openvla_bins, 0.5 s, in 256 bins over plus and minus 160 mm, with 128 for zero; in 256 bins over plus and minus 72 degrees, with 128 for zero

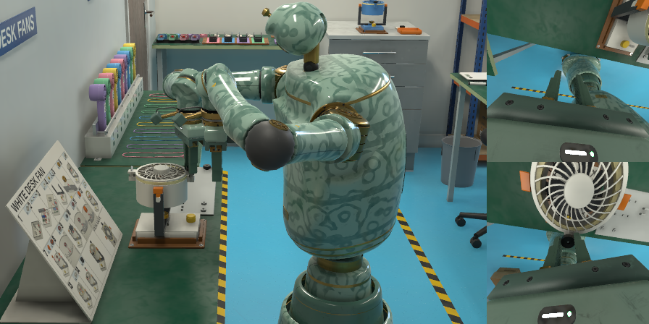R -135 12 1817, -1 94 33, -39 -31 87, 24. L -60 26 1615, 0 94 34, 1 -34 94, 26. Base. Camera 807, 1 -94 -33

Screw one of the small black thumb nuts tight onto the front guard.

128 128 128 127 224 162 0 128 128 128 128 128 128 61 128 128 128
